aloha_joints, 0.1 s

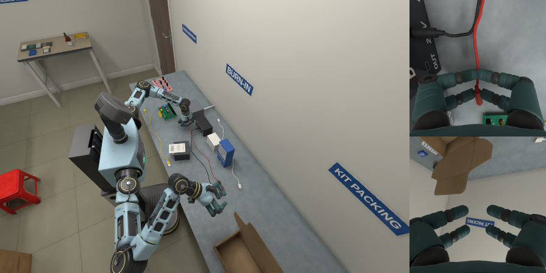R joints 72 92 -39 134 66 -86 -42, 464 -387 393, 77 -28 -58, 24 96 -14, 25, tips 19 -20 109, 19 20 109, -19 20 109, -19 -20 109. L joints 79 79 -97 107 83 -74 42, 417 386 44, 0 0 -100, -97 -24 0, 0, tips 19 5 108, 19 -7 108, -19 -11 108, -19 11 108. Torso joints 685. Base. Camera 311 -620 1146, 16 61 -78, 97 -23 2
[1.382, 1.383, -1.698, 1.859, 1.445, -1.283, 0.738, 0.00, 0.019, 0.005, 0.108, 0.019, -0.007, 0.108, -0.019, -0.011, 0.108, -0.019, 0.011, 0.108, 1.264, 1.600, -0.686, 2.331, 1.145, -1.498, -0.729, 0.22, 0.019, -0.020, 0.109, 0.019, 0.020, 0.109, -0.019, 0.020, 0.109, -0.019, -0.020, 0.109, 0.685, 0.000, 0.000, 0.000]

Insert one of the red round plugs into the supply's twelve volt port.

[1.406, 1.410, -1.679, 1.884, 1.455, -1.320, 0.724, 0.00, 0.019, -0.001, 0.104, 0.019, 0.002, 0.101, -0.019, -0.002, 0.102, -0.019, 0.002, 0.102, 1.264, 1.602, -0.687, 2.332, 1.146, -1.497, -0.728, 0.22, 0.019, -0.020, 0.108, 0.019, 0.020, 0.109, -0.019, 0.020, 0.109, -0.019, -0.021, 0.109, 0.685, 0.000, 0.000, 0.000]
